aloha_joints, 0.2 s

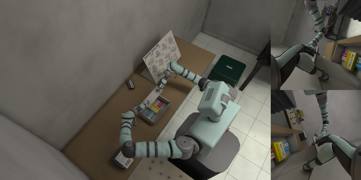R joints 37 29 -11 90 132 -98 -57, 481 -94 207, 23 60 -76, -40 77 49, 76, tips 14 -4 105, 18 84 105, 4 84 105. L joints 84 67 -100 98 -3 45 28, 472 102 207, 28 -58 -77, 33 81 -49, 75, tips 14 4 105, 18 -85 105, 4 -83 105. Torso joints 287. Base. Camera 14 586 1542, 38 -35 -86, -75 -66 -6
[1.472, 1.167, -1.740, 1.719, -0.045, 0.786, 0.488, 0.94, 0.014, 0.004, 0.105, 0.018, -0.085, 0.105, 0.004, -0.083, 0.105, 0.650, 0.509, -0.184, 1.577, 2.302, -1.708, -0.987, 0.94, 0.014, -0.004, 0.105, 0.018, 0.084, 0.105, 0.004, 0.084, 0.105, 0.287, 0.000, 0.000, 0.000]

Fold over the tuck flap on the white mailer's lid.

[1.598, 1.145, -1.844, 1.743, -0.097, 0.669, 0.638, 0.94, 0.012, 0.005, 0.105, 0.018, -0.084, 0.105, 0.004, -0.083, 0.105, 0.696, 0.545, -0.242, 1.611, 2.201, -1.699, -0.904, 0.95, 0.013, -0.006, 0.105, 0.018, 0.083, 0.105, 0.004, 0.084, 0.105, 0.287, 0.000, 0.000, 0.000]
